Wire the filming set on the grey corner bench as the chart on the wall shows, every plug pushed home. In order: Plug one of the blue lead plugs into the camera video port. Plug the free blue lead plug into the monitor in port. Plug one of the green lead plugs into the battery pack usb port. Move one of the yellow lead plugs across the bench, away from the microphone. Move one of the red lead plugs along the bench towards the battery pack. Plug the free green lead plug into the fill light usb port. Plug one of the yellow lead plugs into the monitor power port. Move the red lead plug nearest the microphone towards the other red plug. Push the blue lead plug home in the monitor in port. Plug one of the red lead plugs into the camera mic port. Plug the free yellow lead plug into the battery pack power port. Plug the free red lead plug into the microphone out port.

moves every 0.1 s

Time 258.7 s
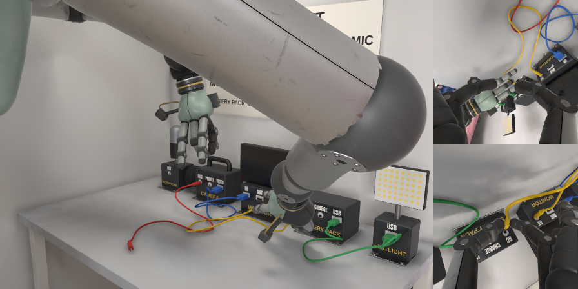C511 R541585463515563576423459549005t500490644i523581644m500513645r477583644e529507336 L496548469525596492530500595023t500521629i523398629m500481631r477397629e413460505

R506505506
hold
hold
hold
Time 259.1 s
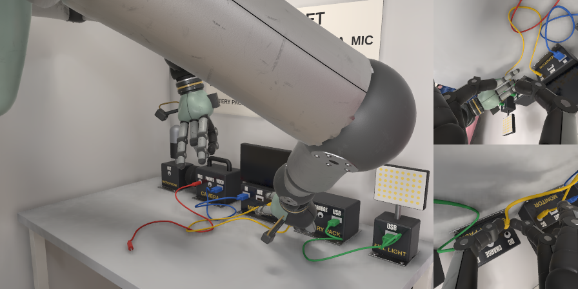C511 R542586464515563576423459549005t500490644i523581644m500513645r477583644e529508339 L496548469525596492530500595023t500521629i523398629m500481631r477397629e412460505

hold
R500499500
L499500499
R499499500
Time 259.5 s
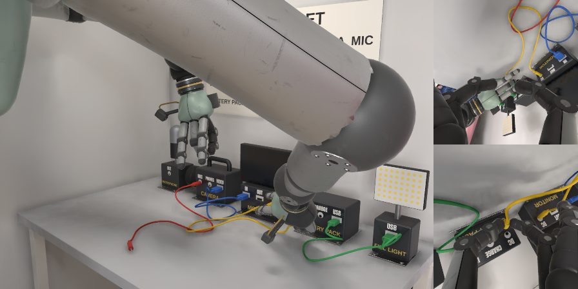C511 R542586464515563576423459549005t500490644i523581644m500513645r477583644e528508339 L496548469525596492530500595023t500521629i523398629m500481631r477397629e412460505

hold
hold
hold
R502495503500501500500t500513494m500482492r500506496
R505491507500502500500t500521488i500501499m500471484r500507496
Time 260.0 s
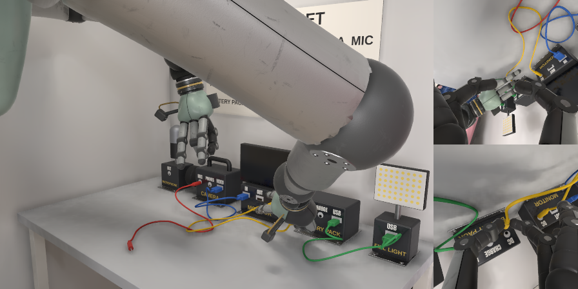C511 R543585465516563576423460550005t500490644i523581644m500513645r477583643e528508340 L496548469525596492530500595023t500521629i523398629m500481631r477397629e412460505

R506492509t500524486m500466480
R506496507t500524486i500499500m500466479r500505497
R505498505i500497501
R504498503t500519490i500496502m500473486r500501499
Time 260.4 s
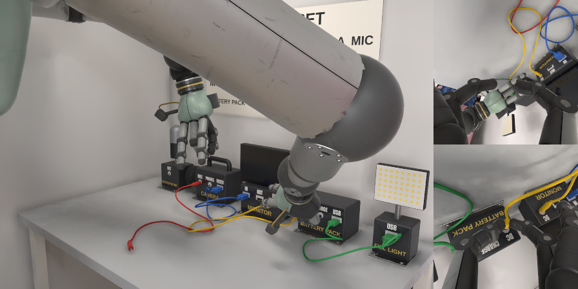C511 R546583468516563576424460550003t500491644i523580644m500512645r477588641e528507343 L496548469525596492530500595023t500521629i523398629m500481631r477397629e412460505

R503499503t500513494i500495502m500481492r500499501
R504499504t500510495i500497501m500485494
R504498504i500499500r500498501
R505498504500501500500t500512495m500482492r500499500
